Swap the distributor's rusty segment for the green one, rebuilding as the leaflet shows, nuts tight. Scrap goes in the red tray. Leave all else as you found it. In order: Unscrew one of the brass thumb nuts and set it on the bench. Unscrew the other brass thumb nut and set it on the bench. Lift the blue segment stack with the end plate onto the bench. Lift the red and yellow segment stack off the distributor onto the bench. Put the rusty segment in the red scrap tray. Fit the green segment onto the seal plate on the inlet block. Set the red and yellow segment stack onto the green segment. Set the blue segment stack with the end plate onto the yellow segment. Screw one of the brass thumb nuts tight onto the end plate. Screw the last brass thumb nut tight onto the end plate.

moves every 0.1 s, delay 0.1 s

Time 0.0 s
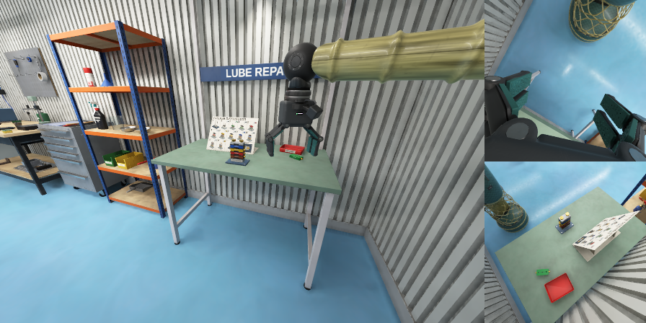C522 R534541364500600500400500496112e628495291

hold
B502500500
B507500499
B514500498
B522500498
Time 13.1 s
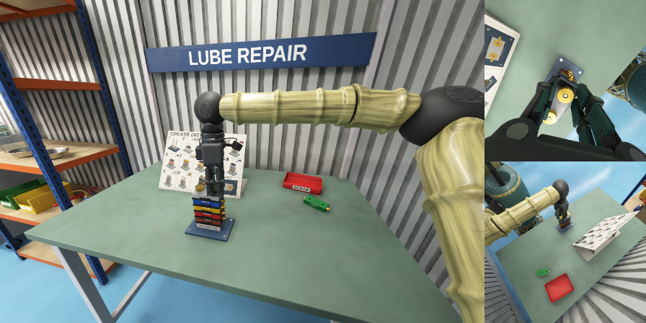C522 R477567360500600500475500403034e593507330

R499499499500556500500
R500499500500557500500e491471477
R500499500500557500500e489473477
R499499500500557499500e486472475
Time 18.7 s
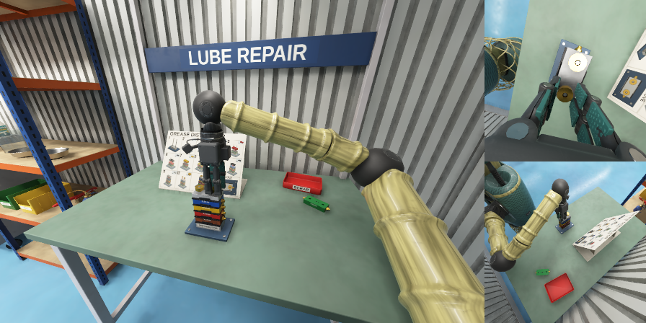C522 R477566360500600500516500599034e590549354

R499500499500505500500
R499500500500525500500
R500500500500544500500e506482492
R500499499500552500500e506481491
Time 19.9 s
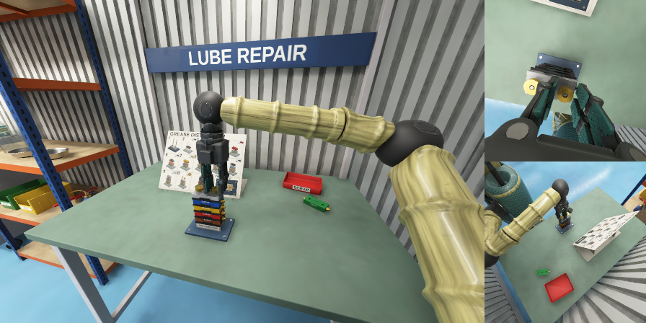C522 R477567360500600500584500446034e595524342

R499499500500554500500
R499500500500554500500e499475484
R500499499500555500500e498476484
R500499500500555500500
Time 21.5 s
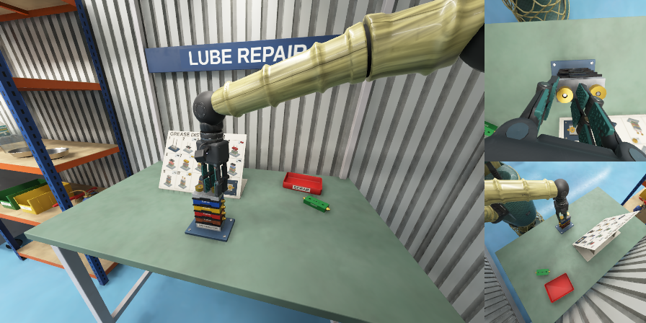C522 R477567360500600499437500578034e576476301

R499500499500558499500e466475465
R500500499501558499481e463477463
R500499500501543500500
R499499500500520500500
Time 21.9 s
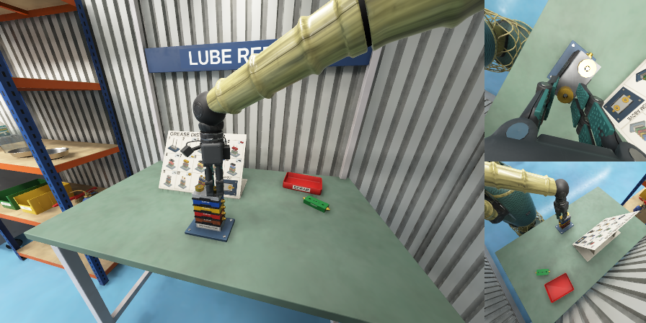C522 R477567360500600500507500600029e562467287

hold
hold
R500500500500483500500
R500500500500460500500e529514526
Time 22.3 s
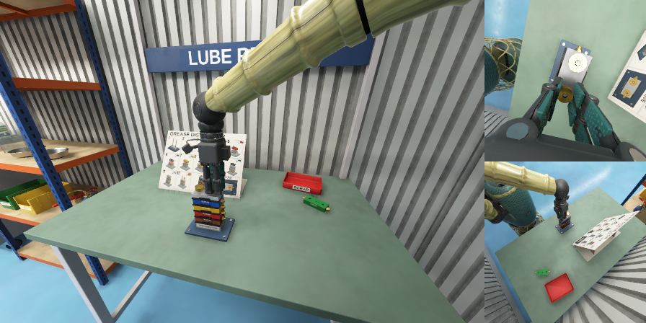C522 R477567360500600500513500599023e562467288

R500499500500445501500
R500499500500441501500e539526537
R500499500500440501500
R500499500499440501500e532530536
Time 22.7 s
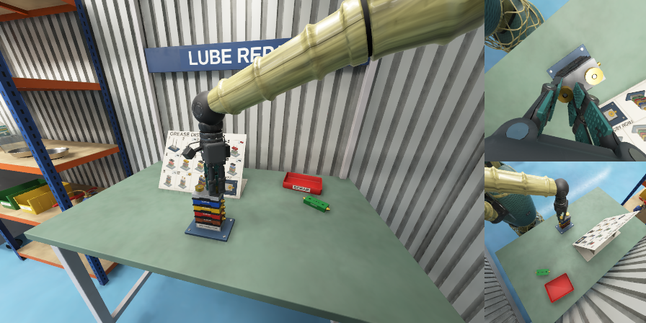C523 R477566360501600501429500571023e577477302

R500499500499440501500e529532536
R500499500499441501500e525532534
R500499500499441501500
R500499500499441501500e518532530
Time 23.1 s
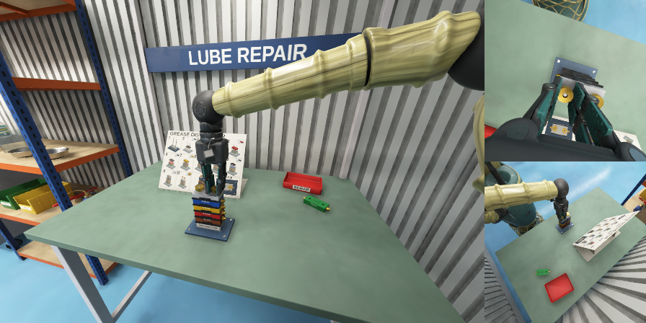C523 R477567360501600500401501488023e587490316

R500499500500442501500
R500499500500443501500e513531526
R500499500499444501500
R500499500499444501500e509530523
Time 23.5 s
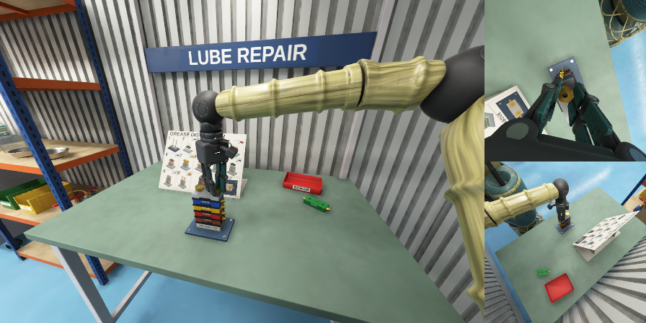C522 R477567360501600501437501423023e592503327

R500499500500444501500
R500499500499444501500e506529520
R500499500499444501500e504530520
R500499500500445501500e503528518
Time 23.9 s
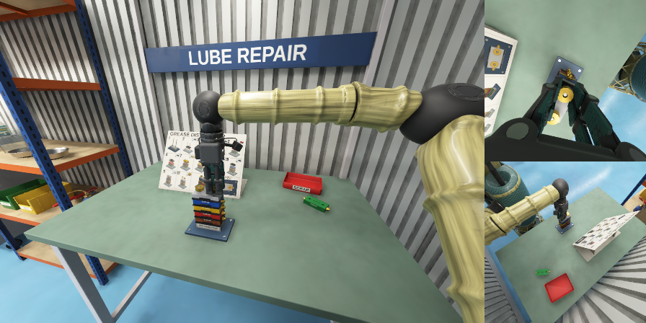C522 R477566360500600500516500401023e595515336

R500500500500446501500
R500500500500446500500e500525515
R500500500500446500500
R500500500499446501500e499525514
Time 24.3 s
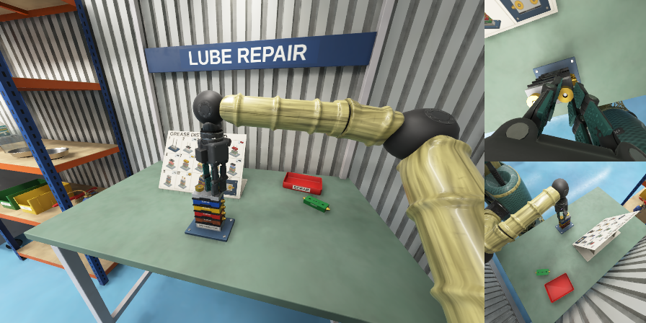C522 R477566360500600500584500445023e595526343

R500500500500446501500e498525514
R500500500500446501500e497524513
R500500500500446501500e496523512
R500500500500447501500e495524512
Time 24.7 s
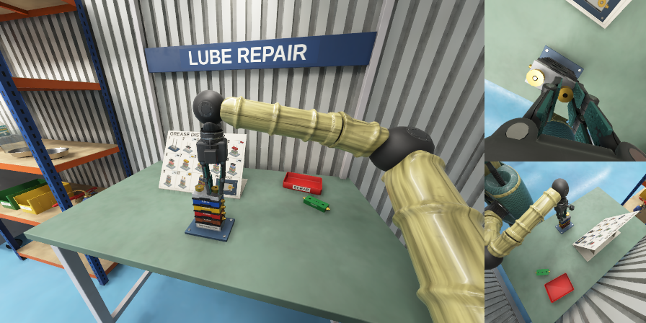C522 R477566360500600500597500524023e593536348

R500500500500447501500
R500500500500446501500e495522510
R500500500500446500500
R500500500499451500500e494520509
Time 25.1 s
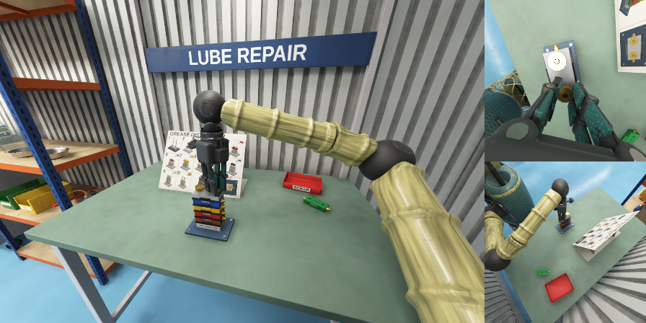C522 R477566360500600500549500587023e591545353

R500500500499471500500
hold
R500500500500499500500
hold
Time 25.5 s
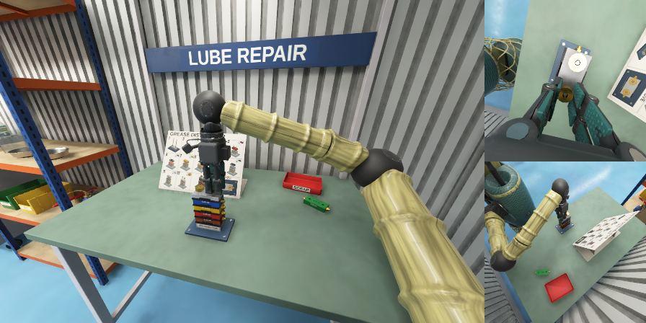C522 R477566360500600500515500599023e590549354

R500500500500500500511
hold
hold
hold
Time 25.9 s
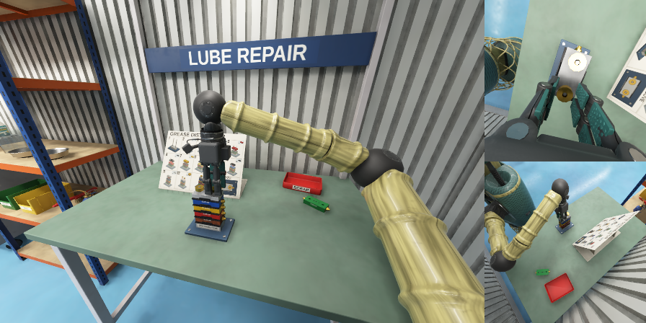C522 R477566360500600500515500599034e590549354

R499500499500506500500
R499500499500525500500e502491496
R500500499500544500500
R500499500500553500500e506480491
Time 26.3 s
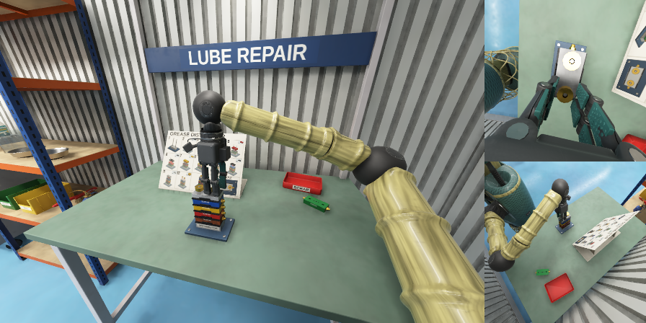C523 R476566359500600500549500587034e591544352

R500498500500554500500
R499500500500553500500e504479490
R500500500500553500500e504480490
R500499500500554500500e504479489
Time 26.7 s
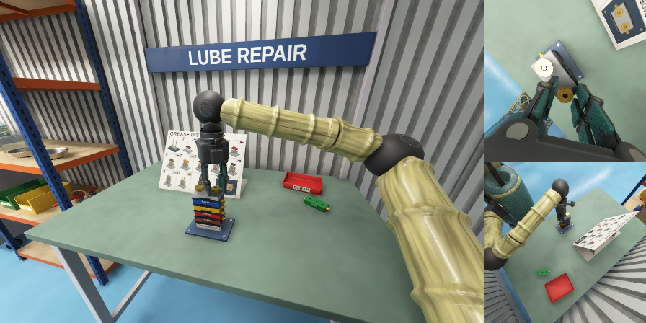C522 R477566360500600500597500524034e594535348

R500499500500554500500
R500499499500553500500e502477487
R500499499500554500500
R500500500500554500500e501477487
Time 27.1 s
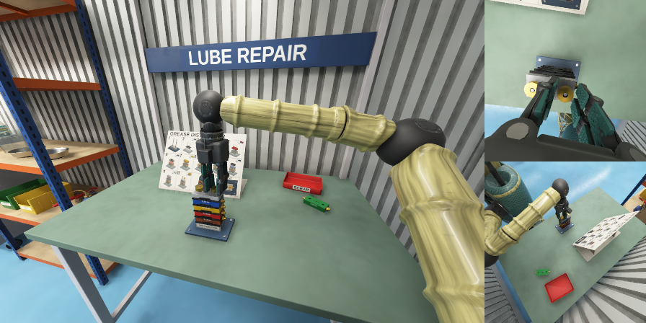C523 R477566360500600500578500437034e595525342

R500499500500554500500
R500500500500553500500e499477485
R500499500500554500500
R500499500500555500500e497475483
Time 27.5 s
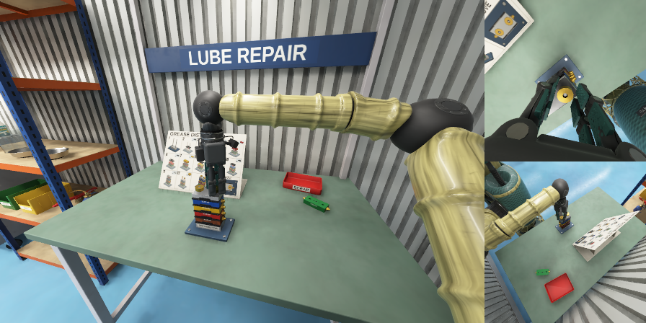C523 R477566360500600500507500400034e594514335

R499499499500556500500
R499500500500556500500e494474481
R500499500500556500500
R500499500499556500500e492473479
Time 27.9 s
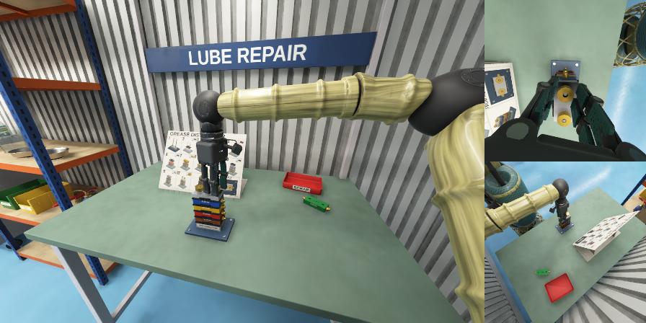C523 R477566360500600500429500429034e592502326

R500499499500557500500e490473478
R499500500500558499500
R499499499500559499500e484471473
R499498499500559500500
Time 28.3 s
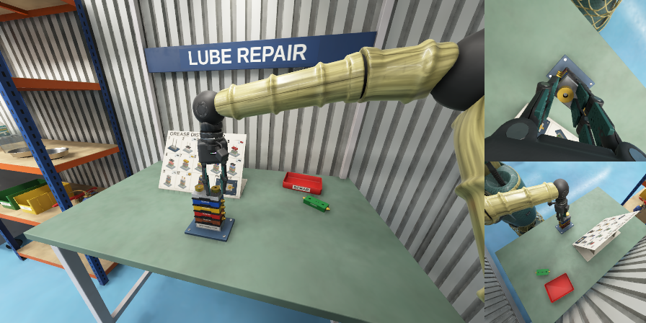C522 R477566360500600500401500510034e587489316

R500500500500558500500e481471470
R500500500500559500500e478471469
R499500500500559500500e474472467
R500499499500559499500e470473465
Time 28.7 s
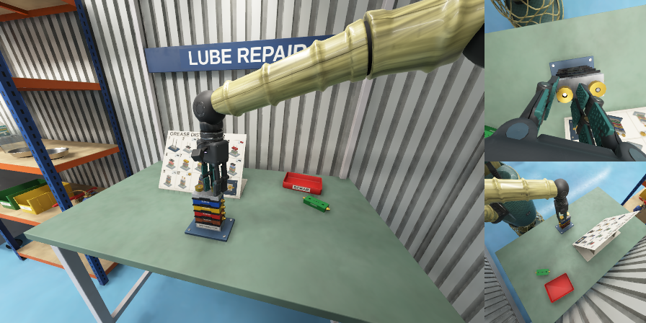C522 R477567360500600500437500577034e577477302

R500499499500559499500
R500500500500558499481e464477464
R500500500500543500500
R500499500501519500500
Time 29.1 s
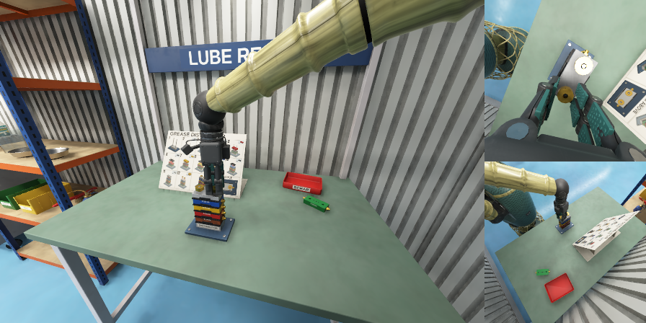C522 R477566360500600500512500599023e563468288

hold
hold
R499499500500484500500e513506512
R499499500500460500500
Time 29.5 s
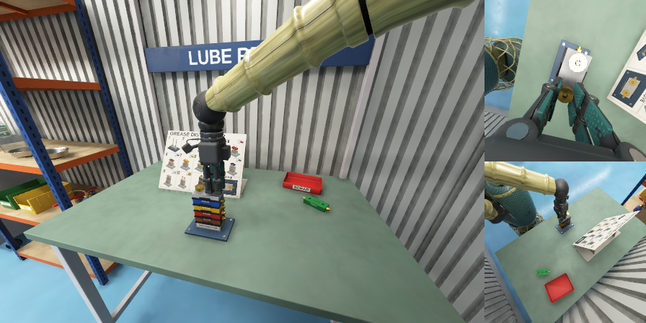C522 R477566360500600500507500600023e564468289

R500499500500445501500e536522535
R500499500500441501500e538527539
R500498500499441501500
R500498500499440501500e530530536
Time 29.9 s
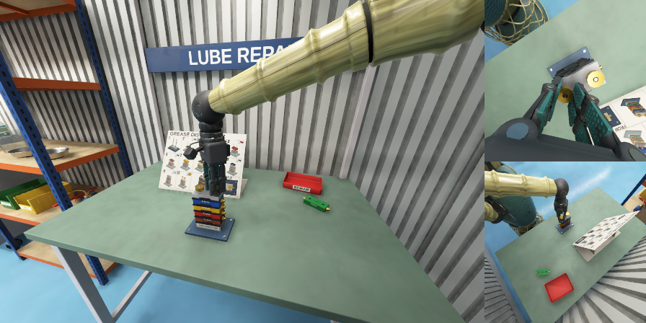C523 R477566360501600500429500571023e578478303

R500498500500440501500e528532535
R500498500499441501500e524532533
R500498500499442501500e520531531
R500497500500441501500e517532529
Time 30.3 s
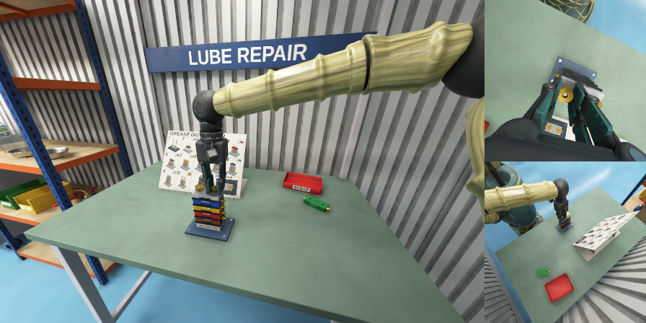C523 R477566360501600500401501489023e588491317

R500497500500441501500
R500497500500443501500e512530524
R500497500500443501500
R500497500499443501500e508529523
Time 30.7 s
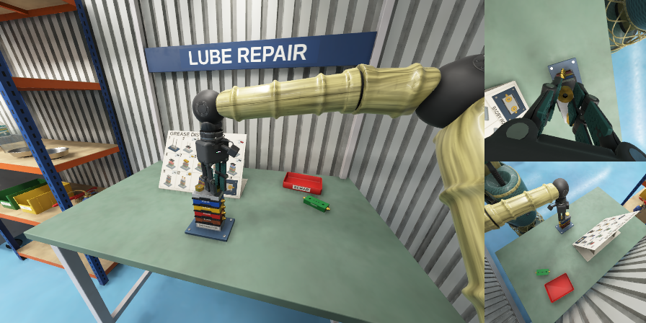C523 R477566359501600500446501416023e592504328

R500497500500444501500e507529522
R500497500500444501500e505528520
R500497500500445501500
R500497500500445501500e502526516
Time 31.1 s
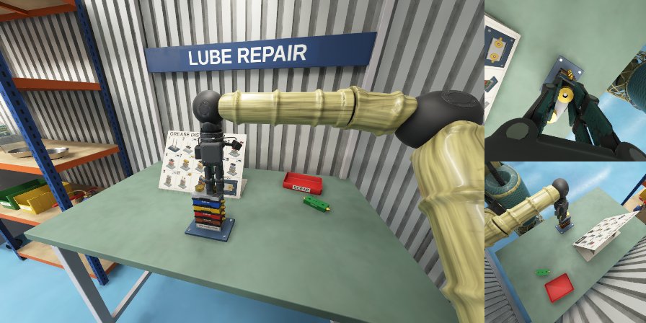C523 R477566359500600500527500404023e595516336

R500496500500446501500e501527517
R500496500499446501500e499525516
R500496500500446501500e498523514
R500496500500446501500e498523513
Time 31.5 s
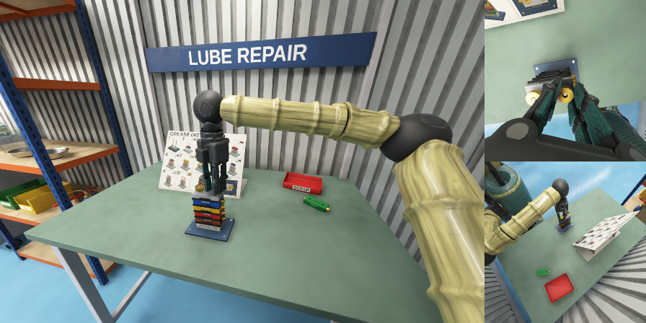C523 R477566359500600500589500454023e595527343

R500496500500446500500e497522512
R500496500500447501500e496521511
R500496500500446501500e496521511
R500496500500446501500e495521511
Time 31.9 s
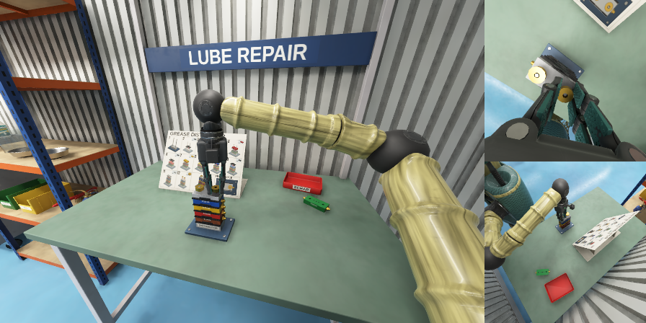C523 R477566359500600500594500533023e593537349

R500496500500447501500e495520510
R500496500500446501500e493521510
R500496500500446501500e493520509
R500496500500451501500e493518508
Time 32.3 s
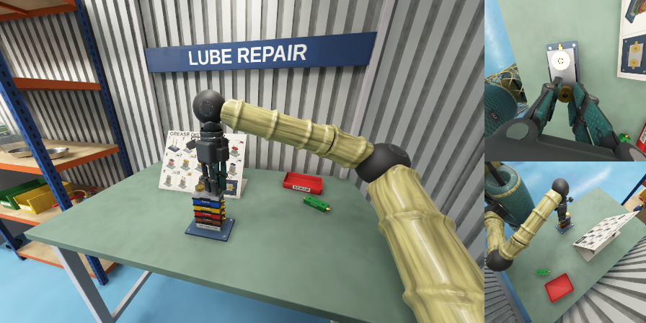C523 R477566359500600500540500591023e591547353

R500496500500471501500
hold
R500496500500499500500
hold
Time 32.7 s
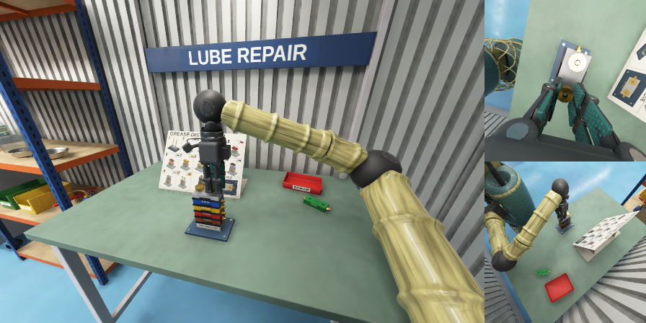C522 R477566359500600500515500599023e590550354

R500496500500500500511
hold
hold
hold
R498501499500505500500
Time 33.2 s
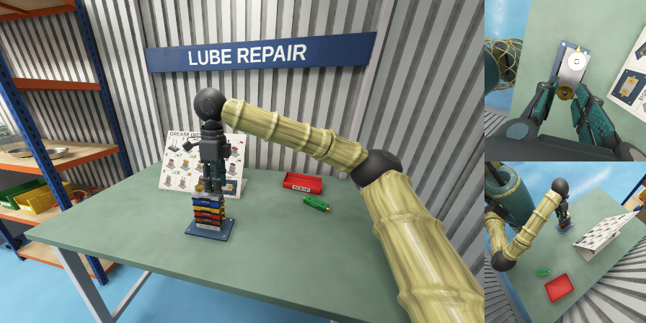C522 R477565360500600500515500599034e590549354

R499501499500522499500
R500501499500538499500e504485494
R500500500500545500500
R500501500500546500500e505483492
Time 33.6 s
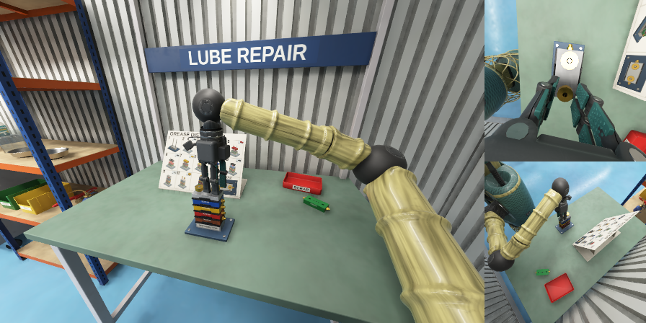C522 R476566360500600500560500580034e591544352

R500501499500546500500e504486493
R499501500500541500481
R500500500500524500500
R500500499500508500500
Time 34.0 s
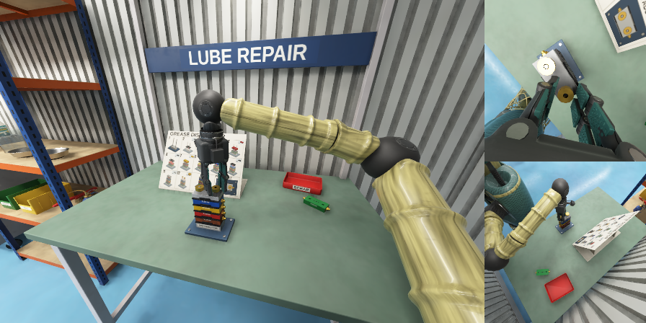C522 R476566360500600500593500538030e593537349

hold
R499500500500495500500
R499499500500478500500e501493497
R499498500500461500500
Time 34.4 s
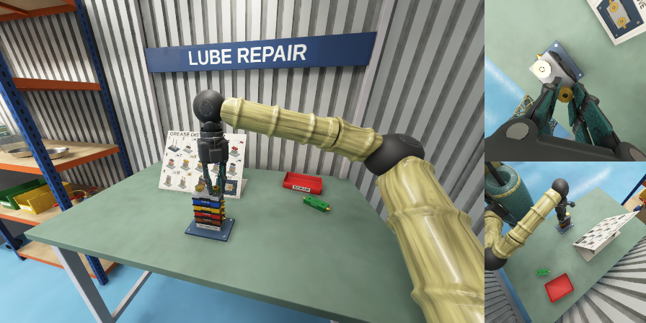C523 R476566359500600500588500548023e593536348

R499498500500455501500
R500499500500454501500e496518508
R500498500500453500500e495519509
R499498499500458500500e494518509
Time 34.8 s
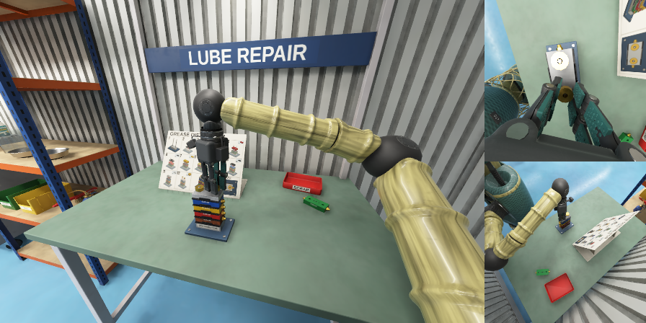C522 R476565360500600500545500589023e592542351

R499498500500476500500
R500500500500492500500
hold
hold
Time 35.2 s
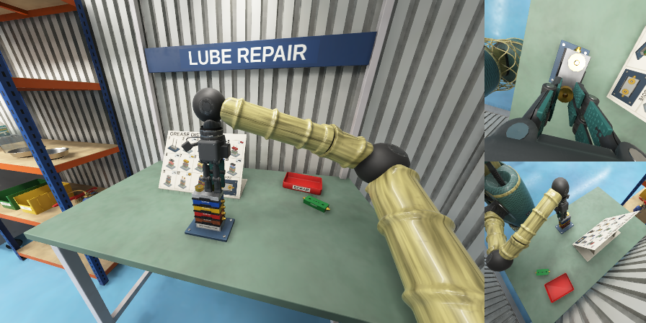C522 R476565360500600500516500599023e591545352

R500494500
R499488500500502500500
R493484501500511500500e496472490
R485483503500522500500e491462487
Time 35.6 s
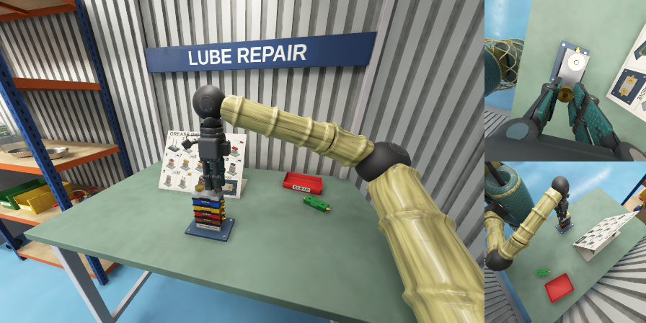C522 R476562360500600500519500598023e590539350

R471487506500535499500e476466492
R456495511500545499500e461472497
R447503514501549500500e453475498
R446508512501550500500e452479497
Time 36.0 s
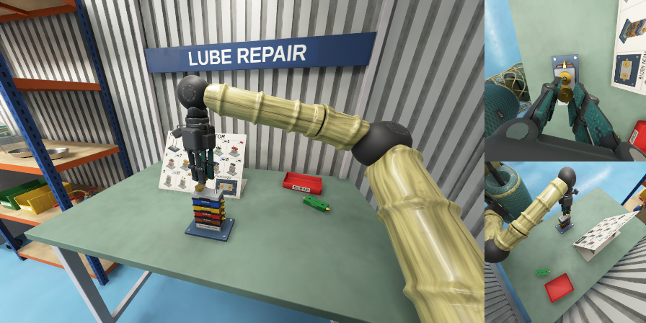C523 R458558364501600499576500566023e575526348

R452518510501552500500e457484497
R458528510501553500500e464489498
R467537508501553501500e473493498
R475542505501552501500e479496498
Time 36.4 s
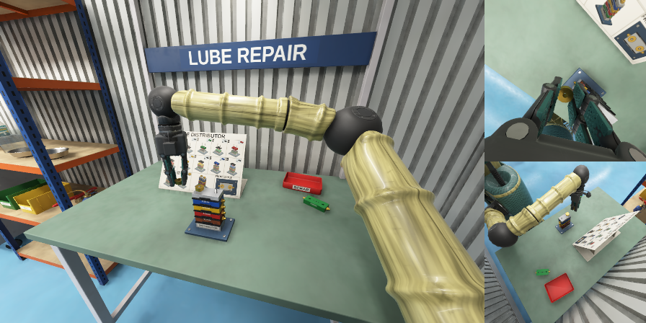C522 R440569368501600499600499492023e558520347

R483548503501552500500e484498499
R488552503501551500500e486499500
R492549501500545500500e490500500
R496542500500537500500e492501500
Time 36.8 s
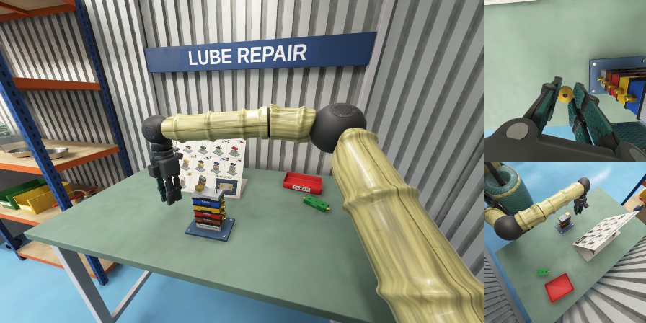C522 R434588369501600500573499432023e551520346

R499531500500527500500e495500500
R499520499500517501500e498500500
R500510499501509501500e499500500
R500505500501504500500
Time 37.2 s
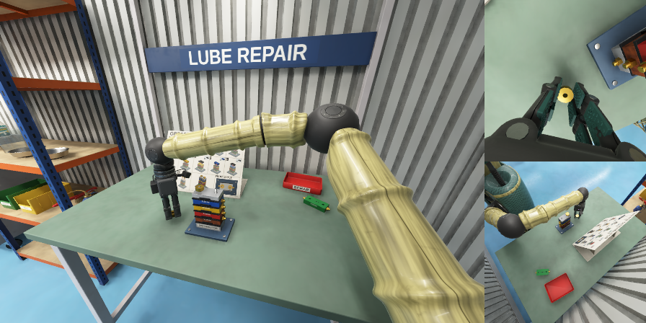C522 R434600370500600500544500410023e549520346

R500502500500502500500
hold
hold
hold
